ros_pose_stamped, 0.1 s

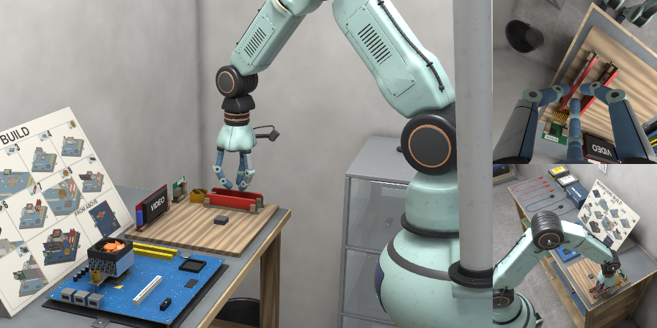R 432 -177 66, 1 -1 -100, 6 100 -1, 20, tips 0 -18 146, 16 9 147, -15 9 147. Base. Camera 3 1193 605, 27 -91 -32, -96 -28 0
pose: {position: {x: 0.4317, y: -0.1768, z: 0.0665}, orientation: {x: 0.032, y: 0.999, z: -0.003, w: 0.004}}
gripper: {position: 0.0198}
thumb: {thumb_x: 0.0000, thumb_y: -0.0178, thumb_z: 0.1464}
index: {index_x: 0.0157, index_y: 0.0091, index_z: 0.1465}
middle: {middle_x: -0.0154, middle_y: 0.0090, middle_z: 0.1466}
base: {forward: 0.0000, left: 0.0000, turn_left: 0.000}

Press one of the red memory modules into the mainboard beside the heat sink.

pose: {position: {x: 0.4320, y: -0.1746, z: 0.0615}, orientation: {x: 0.032, y: 0.999, z: -0.003, w: 0.004}}
gripper: {position: 0.0203}
thumb: {thumb_x: 0.0000, thumb_y: -0.0179, thumb_z: 0.1464}
index: {index_x: 0.0156, index_y: 0.0091, index_z: 0.1459}
middle: {middle_x: -0.0152, middle_y: 0.0090, middle_z: 0.1460}
base: {forward: 0.0001, left: 0.0000, turn_left: 0.000}
